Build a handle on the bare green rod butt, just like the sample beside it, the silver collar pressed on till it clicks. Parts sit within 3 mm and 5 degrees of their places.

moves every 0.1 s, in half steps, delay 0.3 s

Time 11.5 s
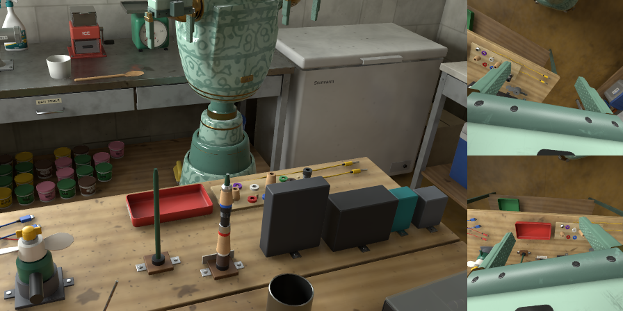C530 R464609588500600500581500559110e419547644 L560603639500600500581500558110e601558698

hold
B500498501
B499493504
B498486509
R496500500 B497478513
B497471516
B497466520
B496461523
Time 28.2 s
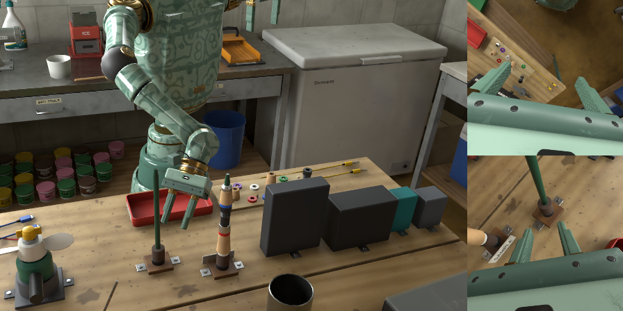C530 R479687492475570433406500534039e435612556 L530603619500600500564500577110e554558687

R569480583500474500500e524484502
R569482583500474500497e528486504
R569486585502474500497
R569486585500476500500
R569488585500474500500
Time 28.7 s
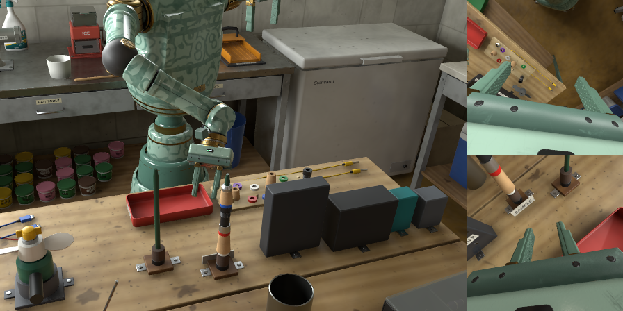C530 R496681514490569429401499513039e437607556 L530603619500600500564500577110e554558687

R569490585500474500500
R569492587500474500500
R569494587500474500497
R567498582500476500497e555498520
R559504574500478500500
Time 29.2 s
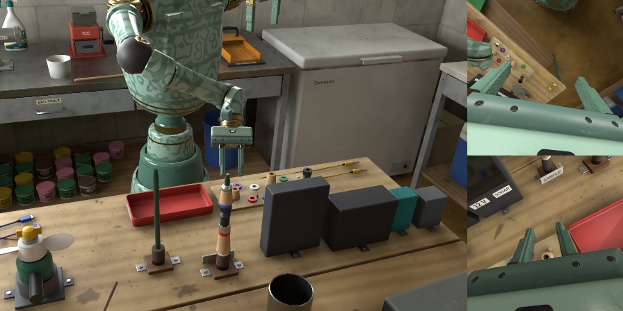C530 R513678536507569428401499490036e447606558 L530603619500600500564500577110e554558687

R541514551502484500500
R520518527
R507512509500496498500
hold
R500500502500500500500
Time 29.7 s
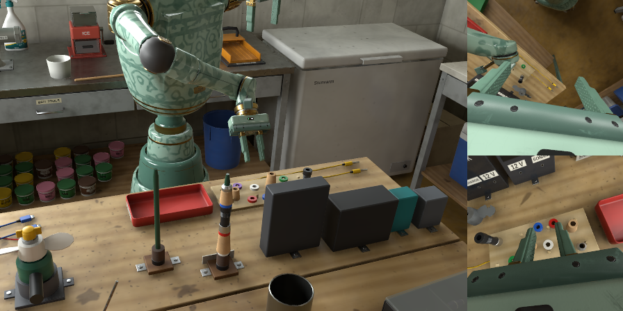C530 R529679555521570431405499470033e460607563 L530603619500600500564500577110e554558687

hold
hold
R498514500
R498534500
R500560500
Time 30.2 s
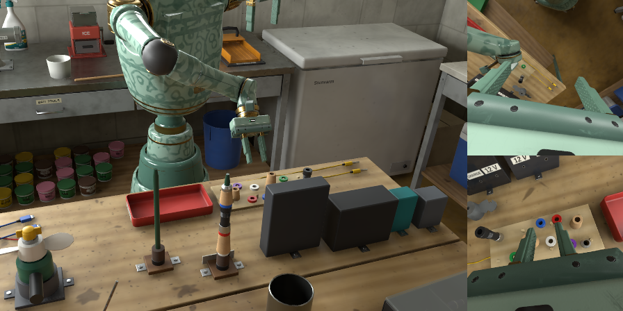C530 R530680556522570432405499469033e461609563 L530603619500600500564500577110e554558687

R502576500
R500568502
R500548502
R500522502
R500506502
